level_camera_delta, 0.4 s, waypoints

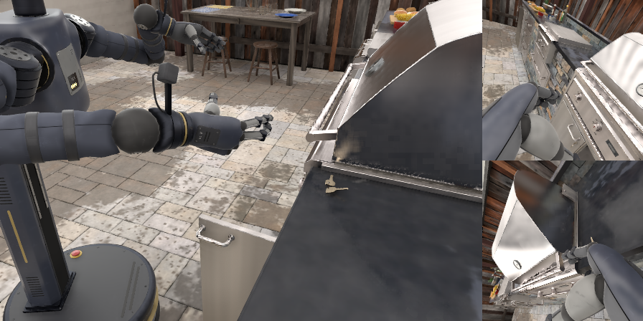R 3 264 677, 33 1 94, 90 30 -32, 96, tips 15 -12 123, 24 105 124, 6 106 125, -10 40 67, -22 39 60. L -87 262 1220, 75 53 -39, -47 1 -88, 96, tips 15 12 123, 21 -106 124, 4 -106 125, -13 -107 122, -28 -104 102. Camera 1375, 1 49 87, 100 -2 0

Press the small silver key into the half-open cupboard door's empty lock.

R535524514541504528500t500500500i500500500m499500500r500500500l500500500 L500500500500500500500
